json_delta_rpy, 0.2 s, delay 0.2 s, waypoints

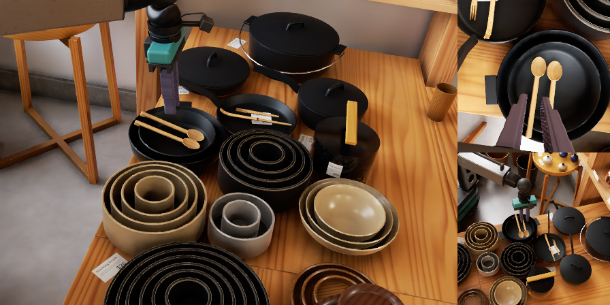R 32 783 91, 7 8 -99, 71 -71 0, 22. Camera 879 245 787, -59 50 -63, 58 81 9

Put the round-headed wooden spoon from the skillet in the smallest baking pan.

{"arm": {"position": {"x": -1.1, "y": -1.6, "z": 68.0}, "rotation": {"roll": -2.5, "pitch": 2.3, "yaw": -0.1}, "grip": 0.50}}
